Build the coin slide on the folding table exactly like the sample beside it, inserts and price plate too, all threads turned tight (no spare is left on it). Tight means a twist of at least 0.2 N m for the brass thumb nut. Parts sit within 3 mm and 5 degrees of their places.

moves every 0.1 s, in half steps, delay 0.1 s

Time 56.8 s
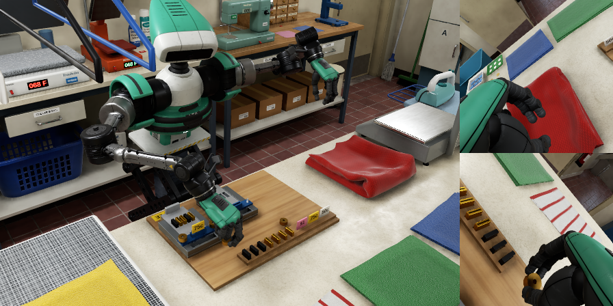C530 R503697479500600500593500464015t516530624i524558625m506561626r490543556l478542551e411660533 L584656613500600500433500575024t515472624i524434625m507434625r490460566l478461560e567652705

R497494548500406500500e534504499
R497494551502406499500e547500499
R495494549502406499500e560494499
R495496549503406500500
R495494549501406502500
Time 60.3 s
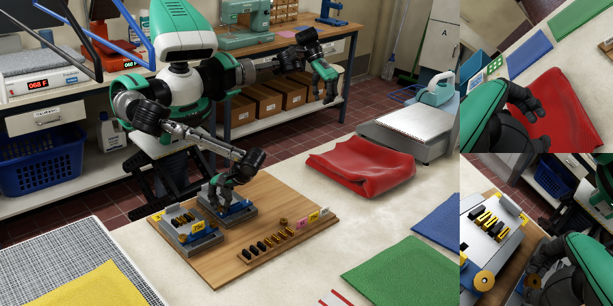C530 R499705520500600500428500570015t515530625i524558625m506561626r490543556l478542551e447642542 L584656613500600500433500575024t515472624i524434625m507434625r490460566l478461560e567652705

R500508500
hold
hold
hold
R501502502500522500500
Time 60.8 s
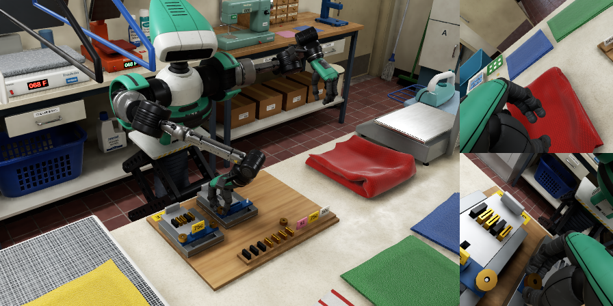C530 R498706520500600500428500570015t515530624i524558625m506561625r490543556l478542551e447643542 L584656614500600500433500575024t515472624i524434625m507434625r490460566l478461560e567652705

R500500503500548500500
R500500503500576500500t500517495i498495499m500489496
R500500503500594500500
R500502503500604500500e412514472
R500502503500608500500
